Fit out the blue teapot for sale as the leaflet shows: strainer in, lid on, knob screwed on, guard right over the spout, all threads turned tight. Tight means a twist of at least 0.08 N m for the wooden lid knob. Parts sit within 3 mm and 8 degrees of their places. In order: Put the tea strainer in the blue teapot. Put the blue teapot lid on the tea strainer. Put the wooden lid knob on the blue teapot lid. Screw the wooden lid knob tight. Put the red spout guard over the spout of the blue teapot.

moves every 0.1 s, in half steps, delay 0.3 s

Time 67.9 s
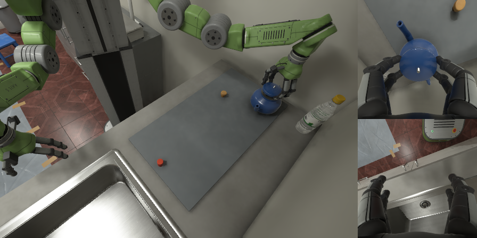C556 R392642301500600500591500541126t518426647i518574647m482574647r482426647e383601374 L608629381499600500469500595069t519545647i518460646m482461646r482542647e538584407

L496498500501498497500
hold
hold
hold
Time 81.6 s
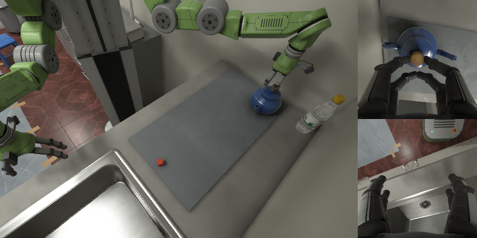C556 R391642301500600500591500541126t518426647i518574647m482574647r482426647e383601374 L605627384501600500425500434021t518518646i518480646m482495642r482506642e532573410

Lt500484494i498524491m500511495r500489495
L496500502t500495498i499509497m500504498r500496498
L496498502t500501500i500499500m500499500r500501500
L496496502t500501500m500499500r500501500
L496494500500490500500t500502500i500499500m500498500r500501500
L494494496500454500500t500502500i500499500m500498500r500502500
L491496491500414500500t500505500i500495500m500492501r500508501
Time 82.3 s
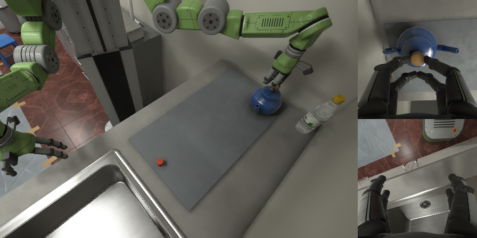C556 R391642301500600500591500541126t518426647i518574647m482574647r482426647e383601374 L605627385500600500422500437024t518519646i518479647m482494642r482507642e533573410

L491496486499394498500t500506500i500494500m500486503r500514503
L492498484502390499500i500496500m500486503r500514503
L494498483500390500500t500502500i500499500m500489503r500511503
L499498483500390500500
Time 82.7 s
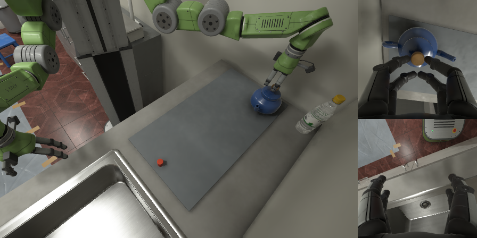C556 R391642301500600500591500541126t518426647i518574647m482574647r482426647e383601374 L604626383500600500456500410032t518524647i518475647m482488643r482512643e532576409

L502498486500390500500m500496501r500504501
L506496489499390498500
L508498490499390498500
L509498491500390500500
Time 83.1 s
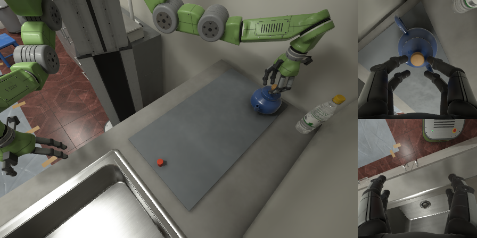C556 R391642301500600500591500541126t518426647i518574647m482574647r482426647e383601374 L604627379499600500536500407038t518527647i518473647m482475646r482525646e534579407

L513498494500390500500
L514498496500390500500
L513496500499390498500
L513496505499390498500
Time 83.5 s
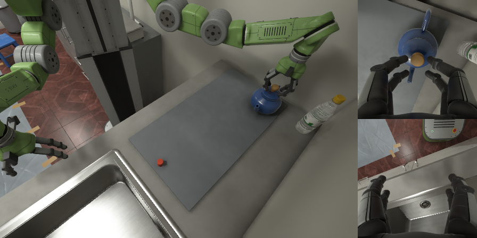C556 R391642301500600500591500541126t518426647i518574647m482574647r482426647e383601374 L606626377500600500593500464038t518527647i518473647m482474647r482526647e537581405

L510498508500390500500
L510498511500390500500
L509498514499390498500
L507496515499390498500
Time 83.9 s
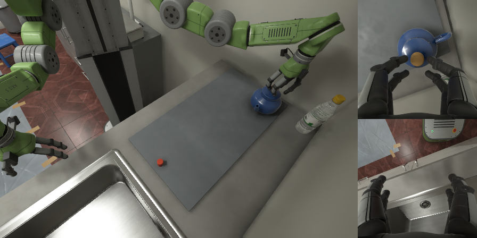C556 R392642301500600500591500541126t518426647i518574647m482574647r482426647e383601374 L610627377500600500590500544038t518527647i518473647m482474647r482526647e540581405

L503496516500390500500
L499496518500390500500
L496498520500390500500
L491498519500392500500
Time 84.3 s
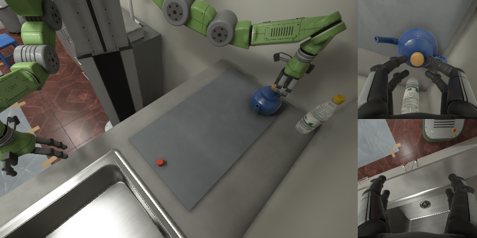C556 R391642301500600500591500541126t518426647i518574647m482574647r482426647e383601374 L613626380500600500529500596038t518527647i518473647m482474647r482526647e542581406

L488498517500392500500
L487498515500390500500
L484498512500390500500
L480498509500390500500
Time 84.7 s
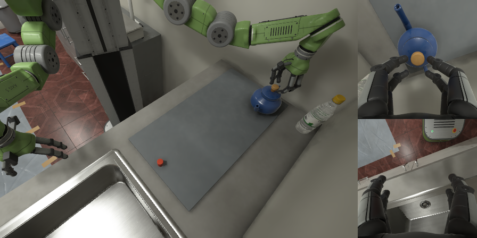C556 R391642301500600500591500541126t518426647i518574647m482574647r482426647e383601374 L612626383500600500458500591038t518527647i518473647m482474647r482526647e542584408

L480498505500390500500
L481496502500390500500
L479496499500390500500
L481498498500398500500
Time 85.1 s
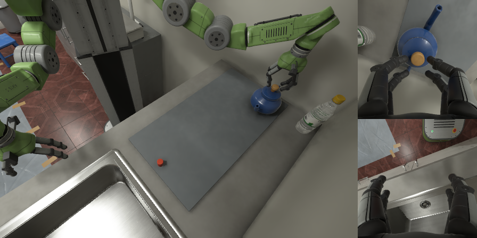C556 R391642301500600500591500541126t518426647i518574647m482574647r482426647e383601374 L609627385500600500405500531038t518527647i518473647m482474647r482526647e540588409

L486498498500438500500
L494498501500478500500
hold
hold
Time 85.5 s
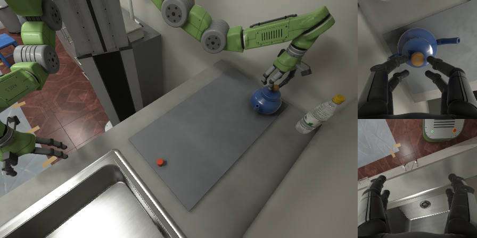C556 R391642301500600500591500541126t518426647i518574647m482574647r482426647e383601374 L606626385500600500412500453038t518527647i518473647m482474647r482526647e538591409

L496496502
hold
Lt500497500i500503500m500503500r500497500
Lt500491500i500509500m500508500r500492500
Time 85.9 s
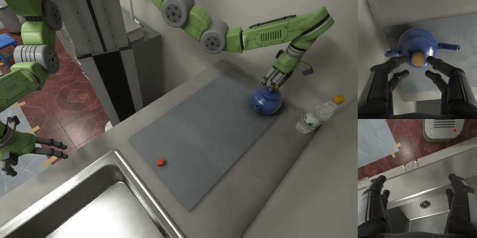C556 R392642301500600500591500541126t518426647i518574647m482574647r482426647e383601374 L606627385500600500417500444038t518527647i518473647m482474647r482526647e538592409

Lt500488500i500512500m500512500r500488500
Lt500497500i500503500m500502500r500498500
Lt500495498i500509497m500507497r500493497
Lt500488494i500520491m500516492r500484492
Lt500481491i500528486m500525487r500475487
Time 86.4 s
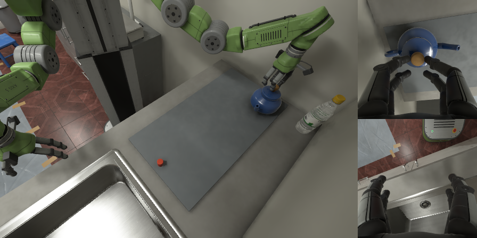C556 R391642301500600500591500541126t518426647i518574647m482574647r482426647e383601374 L606627385500600500417500444025t518520647i518479647m482480647r482520647e538592409

Lm500519491r500481491
Lt500479491i500529487m500514494r500486494
hold
hold
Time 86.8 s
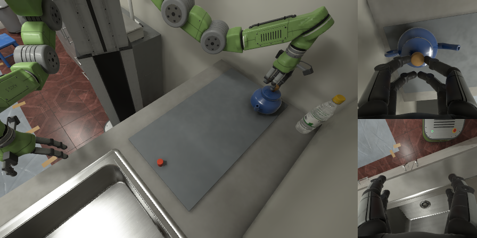C556 R392642301500600500591500541126t518426647i518574647m482574647r482426647e383601374 L606627385500600500417500445021t518519646i518481646m482495640r482505640e538592409

L502500504500546500500
L508504507500592500500
L511504506500608500500
L512504503500610500500
L511504499500610500500
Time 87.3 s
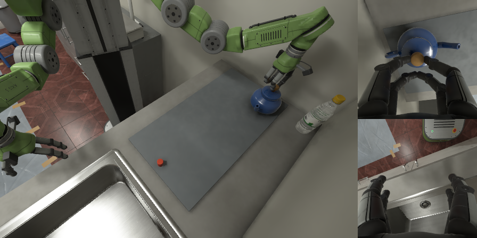C556 R391642301500600500591500541126t518426647i518574647m482574647r482426647e383601374 L606627385500600500406500465021t518518646i518481646m482495641r482505641e538591409

L511504495500610500500
L509504491502610499500
L506504489502610499500
L503504488500610500500
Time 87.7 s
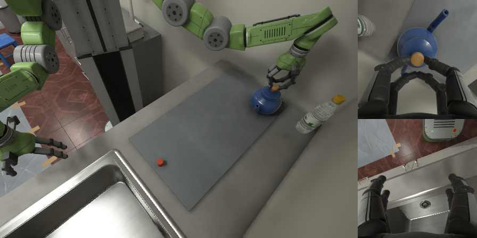C556 R391642301500600500591500541126t518426647i518574647m482574647r482426647e383601374 L610627385500600499410500545021t518518646i518481646m482495641r482505641e540587409

L500504487501610502500
L498504486502610499500
L495504485502610499500
L491504486500610500500
